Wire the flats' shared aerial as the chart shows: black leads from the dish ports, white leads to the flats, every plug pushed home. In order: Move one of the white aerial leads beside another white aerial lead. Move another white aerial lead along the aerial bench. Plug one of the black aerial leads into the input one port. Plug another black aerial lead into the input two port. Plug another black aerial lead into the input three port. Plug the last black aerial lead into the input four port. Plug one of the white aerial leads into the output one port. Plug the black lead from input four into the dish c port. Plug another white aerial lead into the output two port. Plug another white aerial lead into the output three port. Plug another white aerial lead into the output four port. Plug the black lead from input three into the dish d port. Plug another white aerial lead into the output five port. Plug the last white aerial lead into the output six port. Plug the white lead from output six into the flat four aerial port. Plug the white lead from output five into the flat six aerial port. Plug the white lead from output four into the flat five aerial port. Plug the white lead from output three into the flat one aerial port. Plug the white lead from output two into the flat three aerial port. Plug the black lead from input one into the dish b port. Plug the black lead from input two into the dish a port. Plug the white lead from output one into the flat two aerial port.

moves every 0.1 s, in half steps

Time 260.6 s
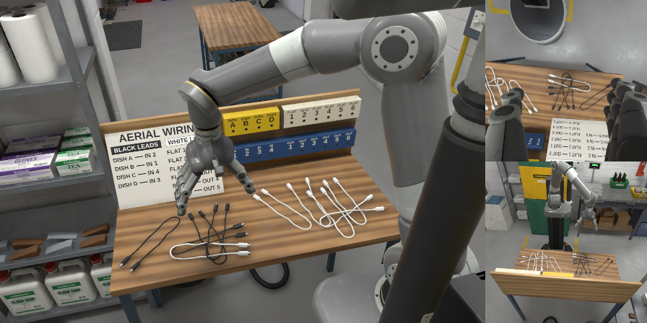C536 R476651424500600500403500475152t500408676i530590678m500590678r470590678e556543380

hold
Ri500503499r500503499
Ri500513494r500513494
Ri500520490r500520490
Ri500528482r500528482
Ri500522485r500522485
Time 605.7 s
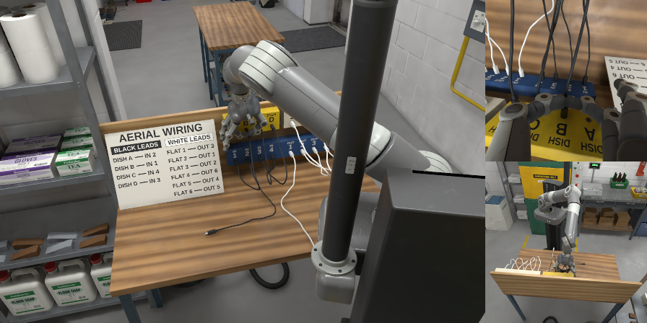C536 R498678535509598518403512478000t500488659i530595676m500508660r470594676e511574433

R506502478496504499500
R505504475493506497500t500514491i500499500m500480487
R503504473494506499500t500515490m500478485
R502498487496504501500t500514491m500480487
R502500498t500510493i500498501m500485491r500498501
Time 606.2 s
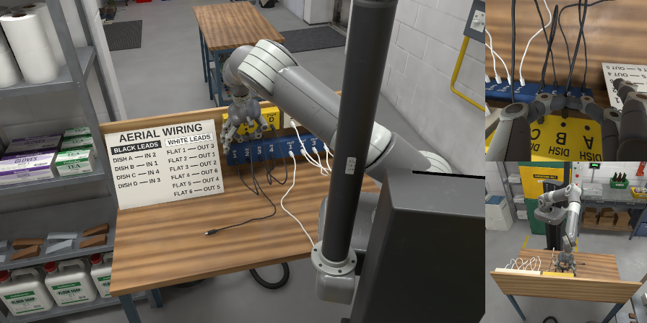C536 R499679530510599513402512482000t500489659i530594676m500508660r470594676e511573431

Rt500508495m500489494
Ri500499500r500499501
Ri500501500
Rr500501500
Rr500501499
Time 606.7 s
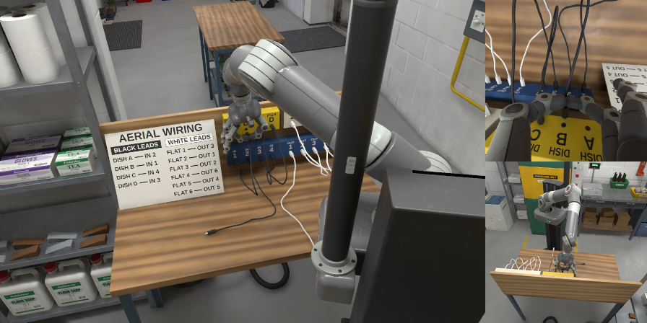C536 R499679530510599513402512482000t500488660i530594677m500508661r470594677e511573431

hold
R500498502502500500500
R502494508506500501500
R502494512508500500500i500501499
R500496510
R498502511
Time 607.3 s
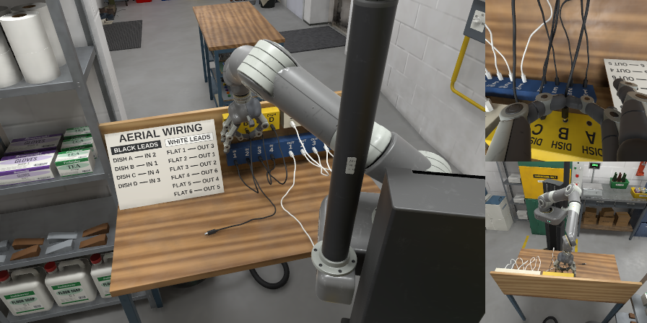C536 R499678532510598517402513483000t500488660i530594676m500508661r470594676e510573431

R498504511
R498502511500498502500
R498498513500494502500t500509494m500487492
R497498515502494500500t500510493m500485491
R497498517502496500500t500511492m500483489
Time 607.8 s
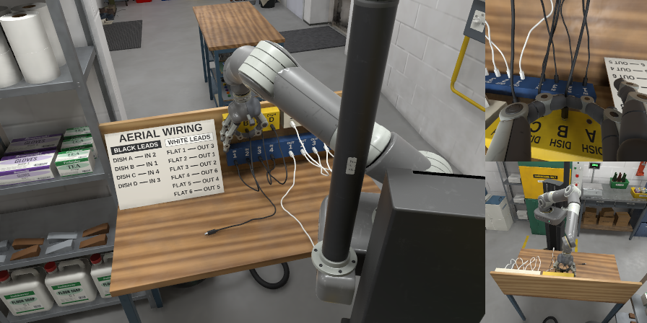C536 R499679534509598517403513479000t500488660i530595676m500508661r470594676e511574433

R496496519502496502500t500513491m500481488
R496496523t500514490m500479486
R496498523500500500500t500515489m500478484
R495498525
R495500527m500478485
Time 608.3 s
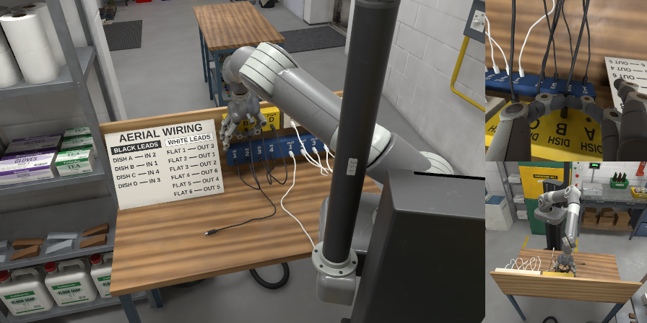C536 R498678535509598517403513477000t500488659i530595676m500508660r470594676e511575435

hold
R495498527
hold
R497498525
R498498521
R497498517
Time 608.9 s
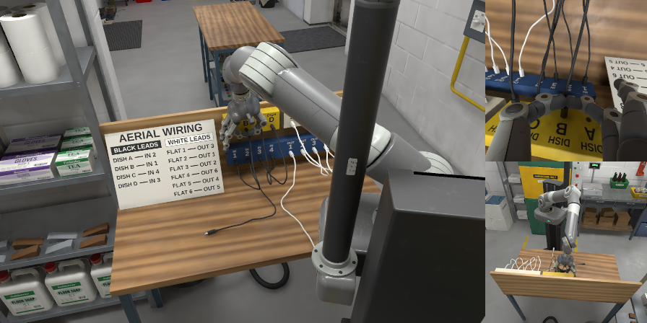C536 R498678535509598517403513478000t500488659i530595676m500508660r470594676e511575434

R499500515
R499500515
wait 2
R501500504
R503500493
R505500485500502500500
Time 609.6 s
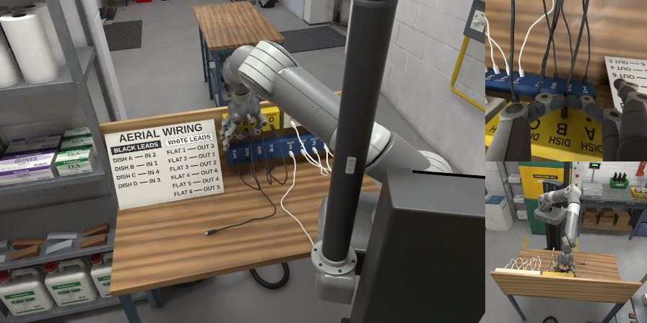C536 R498678535508598518403512478000t500488659i530595676m500508660r470594676e511574432

R506502478500504500500
R505504475498506500500t500514490i500499501m500480486
R506506470498506498500t500516489m500478485
R502500481
Rt500512492m500482489r500499501
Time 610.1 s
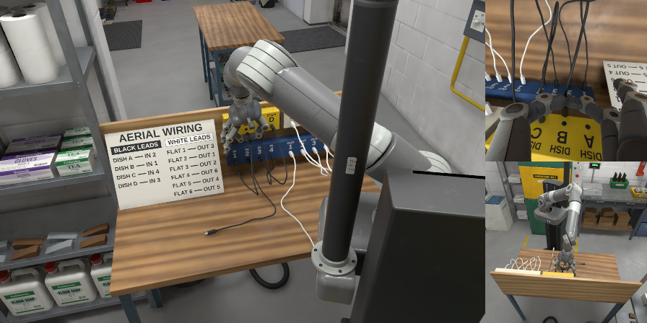C536 R499679530509598517402512482000t500489660i530594677m500508661r470594676e510572429

Rt500509494i500498501m500487493r500497501
Rt500508494i500499500m500488493r500498501
Rr500499500
Ri500501499r500502499
hold
hold
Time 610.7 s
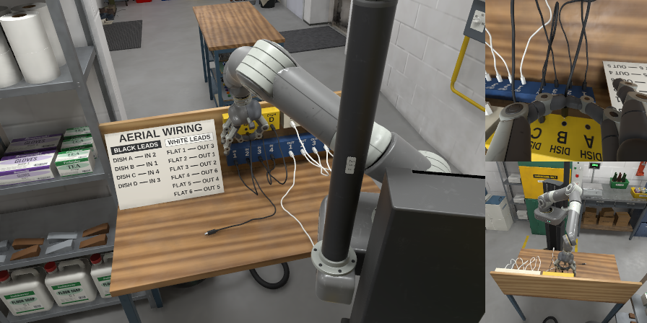C536 R499679530509598517402513482000t500488660i530593677m500508661r470593676e510572429

R499498506507498503500
R498496513513498504500
R498496513
R498498511
R498502513
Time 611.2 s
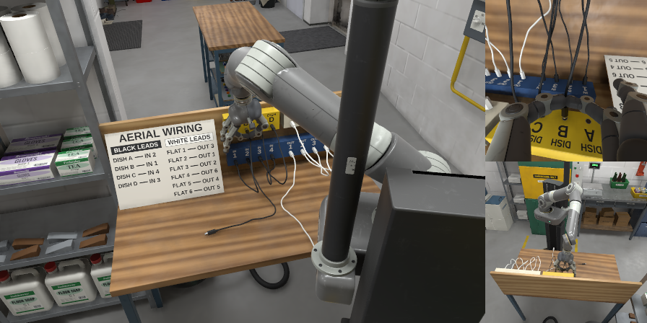C536 R499678533508597523402512482000t500488660i530594676m500508661r470594676e510572428

R498502511
R496498513502498500500t500510493i500501500m500486491r500501500
R497498517500496500500t500511493m500484490
R498498519t500513491m500482488
R498496523t500514491m500480487
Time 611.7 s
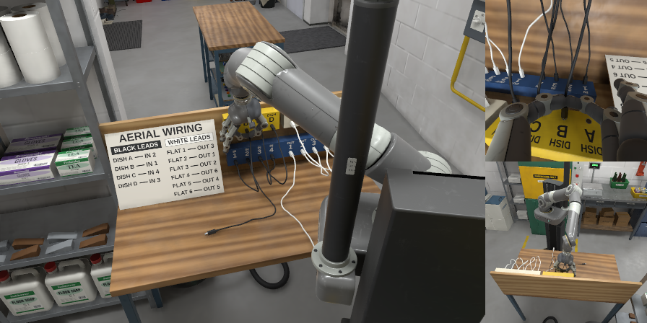C536 R499679534508597522403513480000t500488660i530595676m500508661r470595676e510573430

R495496525t500515489m500478485
R493496528t500516489m500478484
R493498528
R494498530
R494500532
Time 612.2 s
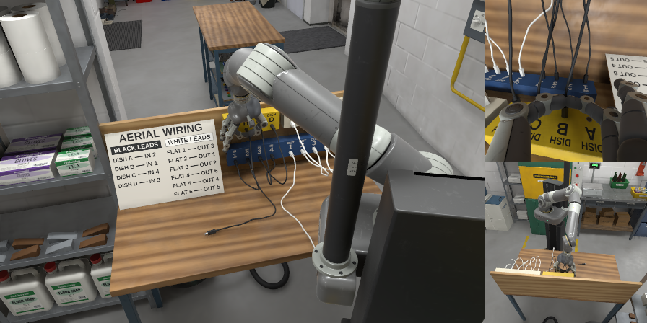C536 R498678535508597521403513480000t500488659i530595676m500507661r470595676e510574431

hold
hold
hold
R495498525
R496498521
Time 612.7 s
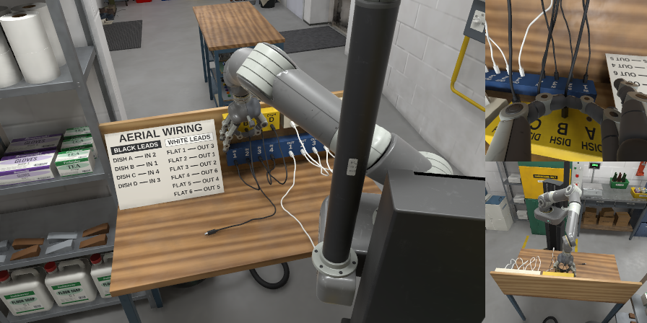C536 R498678535508597522403513480000t500488659i530595676m500508661r470595676e510574431

R496500519502498502500
R497500517
hold
hold
hold
R500500508
